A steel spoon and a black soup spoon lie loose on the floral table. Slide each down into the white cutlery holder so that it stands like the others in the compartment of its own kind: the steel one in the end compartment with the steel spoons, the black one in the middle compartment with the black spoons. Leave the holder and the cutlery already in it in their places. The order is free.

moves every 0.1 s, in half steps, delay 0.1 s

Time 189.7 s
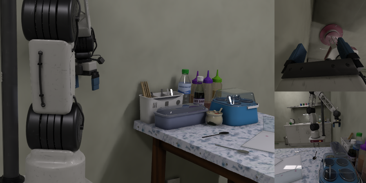C511 R450592720508600502586494449094e442434606

hold
R516500500502502498500
R542500501505504495500
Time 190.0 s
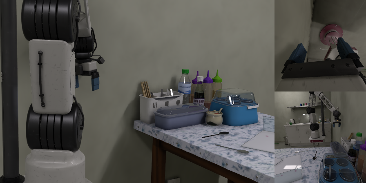C511 R450592720508600502586494449094e442434606

R570500501509504493500
R591502501511506491500
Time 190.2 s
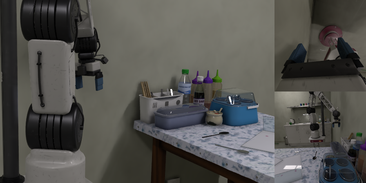C511 R456592720510599504585493448094e442434606

R603504501513508490500
R605506501511508489500
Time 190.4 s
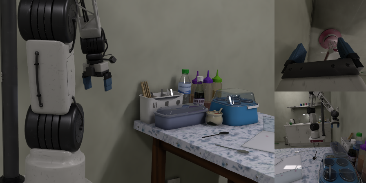C511 R463592721512599508584494446094e443434605

R605506499511508489500
R607508499511508489500
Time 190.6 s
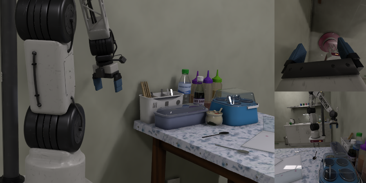C511 R474593721516598512582493443094e444435605

R607508501511508491500
R607510501509508491460
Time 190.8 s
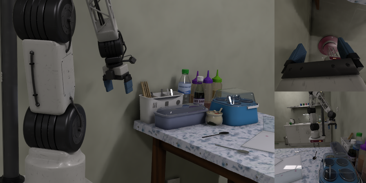C511 R486593721520597515580493441094e445435606

R605512501509508491460
R605514501509508493460
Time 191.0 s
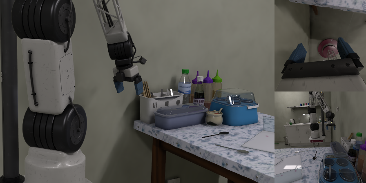C511 R500595721524595519578493437094e447436609

R605514501509508493500
R605516499509508493460
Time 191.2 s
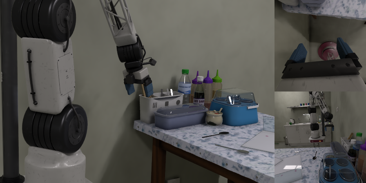C511 R511596721526594521576494435083e450437612

R603518499509508493460
R605520499509508495468
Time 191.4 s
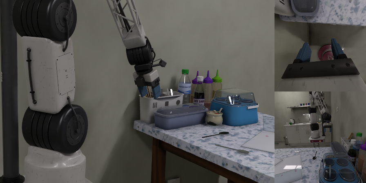C511 R519597721528593523574494433061e454438615

R605522499507508495500
R603524499506510497500
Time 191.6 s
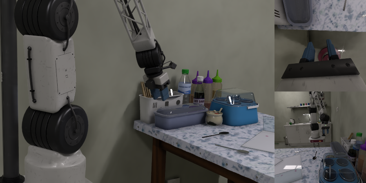C511 R533600721531592525572495430030e458439619

R601526500506510497500
R601528500506510497500
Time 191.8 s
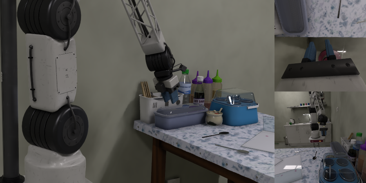C511 R544603721532591526569496428029e464440623

R601530500504510497500
R599536498504512499500
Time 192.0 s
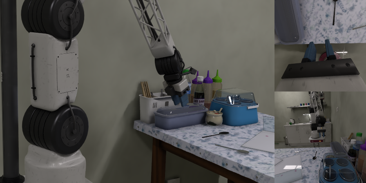C511 R552605721534590527567497426029e470442627

R597542498504514500500
R595546500504514500500
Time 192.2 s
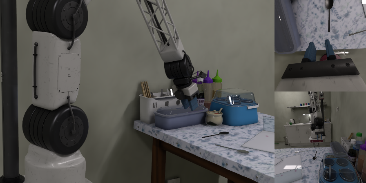C511 R565610721535590527563498422029e477445632

R581548498502514500500
R563550498500514502500
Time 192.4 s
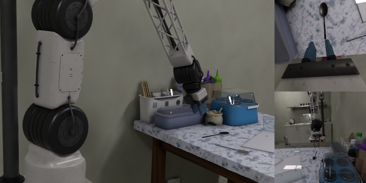C511 R574615721536590526559500419029e484449636

R540540499500510502500
R518522500
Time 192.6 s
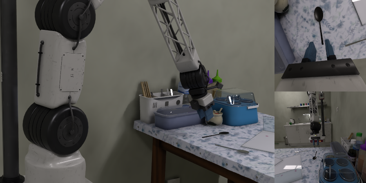C511 R580620721536590524555500416029e490453640

hold
R500502500
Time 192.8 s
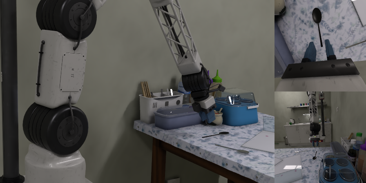C511 R581621721536590524554500416029e493454641

hold
hold
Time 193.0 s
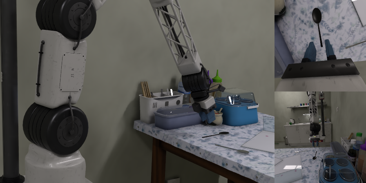C511 R581622721537590524554500416029e493455641

R500502502
R503520504
R507540509
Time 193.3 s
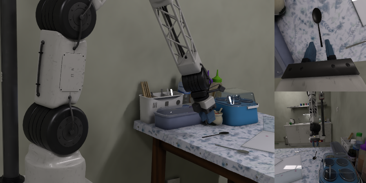C511 R581622721537590524554500416029e493455641

R505554507
R503552506
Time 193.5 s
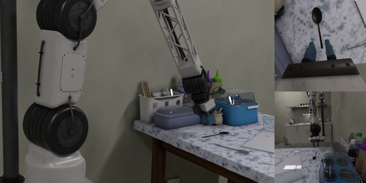C511 R582626722537590524554500416029e495457643

R502546502
R500538500
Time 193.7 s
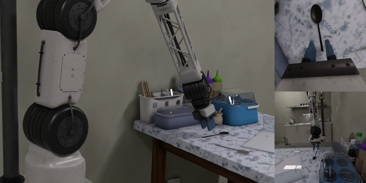C511 R582632723537590524554500416029e497461645

R500528500
R500518500
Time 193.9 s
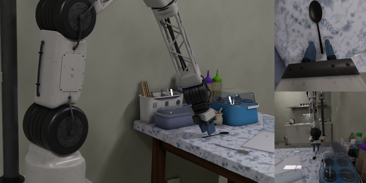C511 R583636723537590524554500416029e498465647

hold
hold
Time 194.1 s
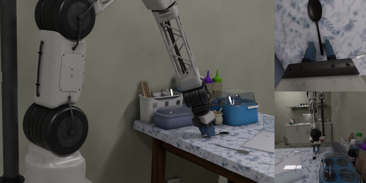C511 R583638723537590524554500416029e498466647

R500502500
R500504500
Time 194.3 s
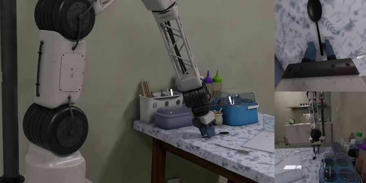C511 R583638723537590524554500416029e498466647

hold
hold
R500504500500500500470
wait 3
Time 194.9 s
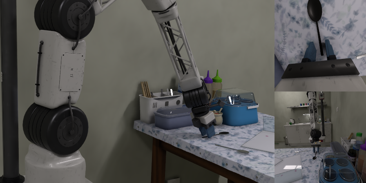C511 R583638723537590524554500416029e498467647

hold
hold
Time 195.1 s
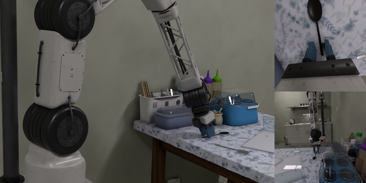C511 R582638723537590524554500416019e498466647

hold
hold
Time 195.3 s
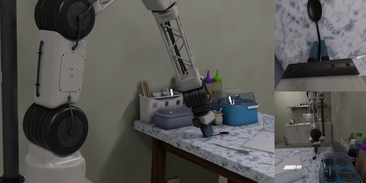C511 R583638723537590524554500416007e498466647

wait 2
R500480502502502502500
R498454502503506504500e495460493
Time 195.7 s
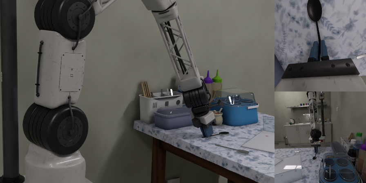C511 R583638723537590524554500416007e498466647

R497444506507508507500e495452493
R495452505509510511500e500454496
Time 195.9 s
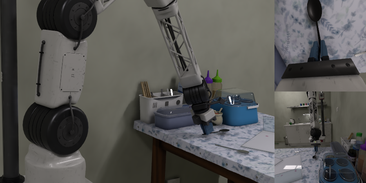C511 R583635723536590524553501415007e498462646

R495456507511512511500e499460494
R493452509510514513500e490468487
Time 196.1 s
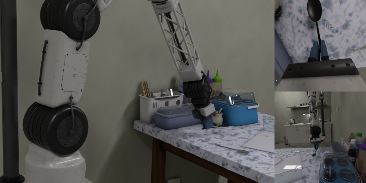C511 R582628724533591526549507413007e498457646

R490442513512516518500e471478470
R486430518515520522500e460482463
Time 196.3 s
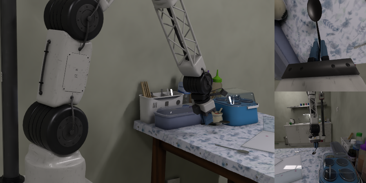C511 R581623724531591528544512411007e497454644

R481426526517524524500
R478428530515524524500
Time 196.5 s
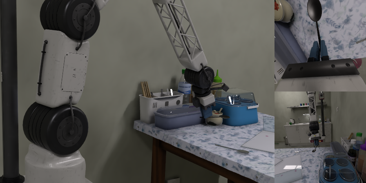C511 R580616726526592531537520409007e493452640

R476432533515524526500
R473436537513524526500
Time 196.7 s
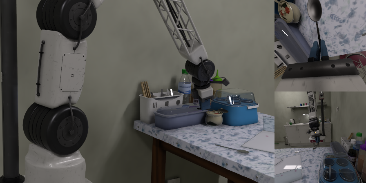C511 R577608729521592534526528408007e489450637

R471440539513524526500
R471442543513524528500
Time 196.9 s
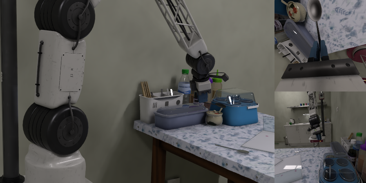C511 R574601733515592537515535407007e486448635

R468448546511524528500
R466452548509524527500
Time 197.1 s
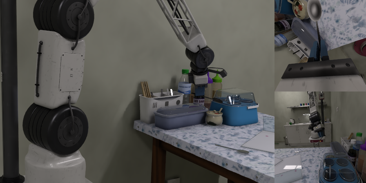C511 R571595738509591540503540408007e484446634

R464456548508524529500
R464458550508524529500
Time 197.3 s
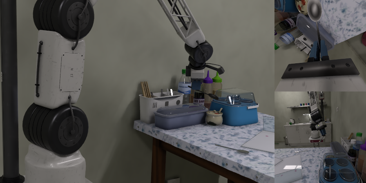C511 R568590743504591542490542410007e482445634

R461462554506522529500
R461464556506522529500
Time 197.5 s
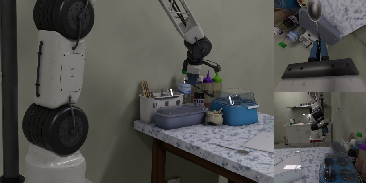C511 R565586747499590544480543412007e481445635

R461470556506522529500
R459474555504522531500
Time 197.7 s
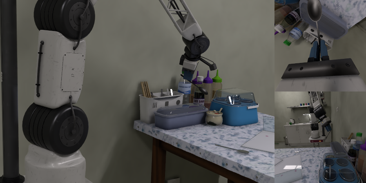C511 R559581754492588547466542416007e480444636

R459478555504522531500
R459480557502522531500
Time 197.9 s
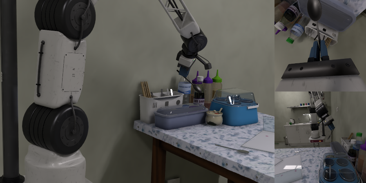C511 R555579760486586549454539420007e480445638

R459484557502522531500
R461486558502520532500
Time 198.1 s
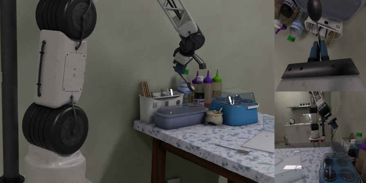C511 R550576766481584551444534424007e480445640

R461490558500520532500
R459494555498520532500
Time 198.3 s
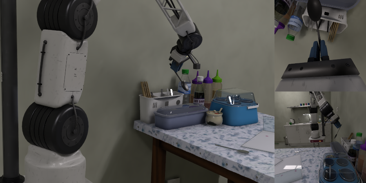C511 R546575772475581553434527429007e480446643

R459496553498518532500
R463500552498518532500
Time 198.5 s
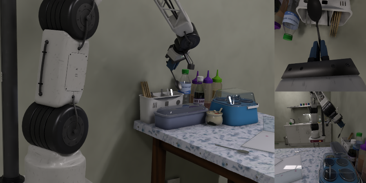C511 R541574778470578555427518434007e481447646

R471500541499514528500
R478500530500510520500
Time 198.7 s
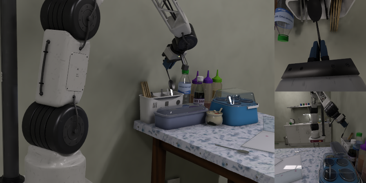C511 R537574784465575556421508439007e481448650

R486502518
R493502511500502504500
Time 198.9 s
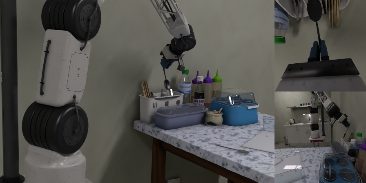C511 R535574787461572557418501443007e482449652

hold
hold
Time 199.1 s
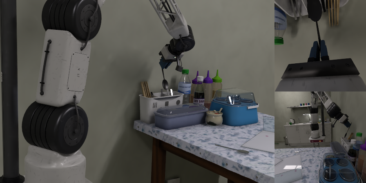C511 R534574788461572557418500443007e482450653

hold
R495512507500500498500
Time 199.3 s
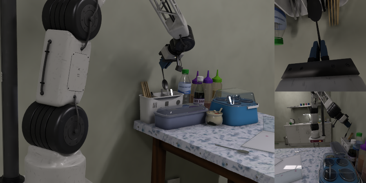C511 R534574788460572557418500443007e482450653

R490530515
R490552515
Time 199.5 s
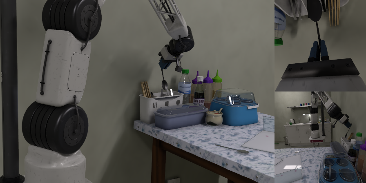C511 R533576790461572557418500443007e482450653

R495566507
R498574502e522520535
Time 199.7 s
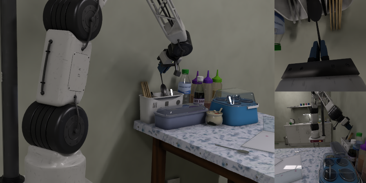C511 R532582791461572557418500443007e483452656

R500576498
R502576496
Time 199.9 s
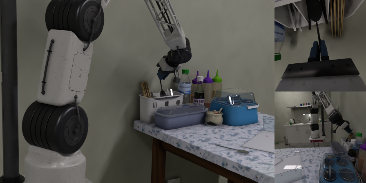C511 R532590791461572557418500443007e485454660

R503574494
R503564494
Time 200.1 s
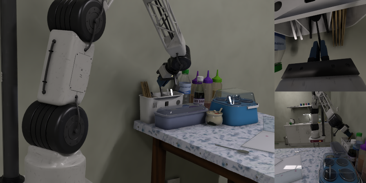C511 R532598790461572557418500443007e488457663

R503554494
R502538496
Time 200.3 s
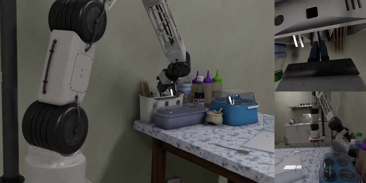C511 R533603790461572557418500443007e490460666

R502524496
R502512498
